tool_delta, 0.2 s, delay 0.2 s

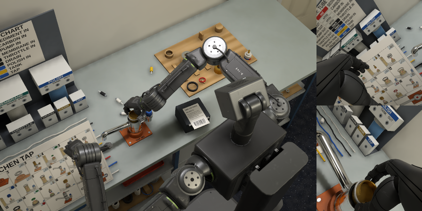R -97 1453 911, -3 100 -4, -80 0 61, 43, tips 13 10 104, 20 65 105, 6 66 105, -8 35 48, -18 34 43. L -260 1296 641, 0 100 0, 65 0 -76, 81, tips 13 10 103, 18 -89 104, 3 -90 105, -11 -90 102, -24 -88 86. Base. Camera 1597, 0 83 55, 100 -1 0

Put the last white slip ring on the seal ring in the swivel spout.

R500500510500510500485t500509500i500495500m500496499r500500500l500500500 L500500500 B500500500
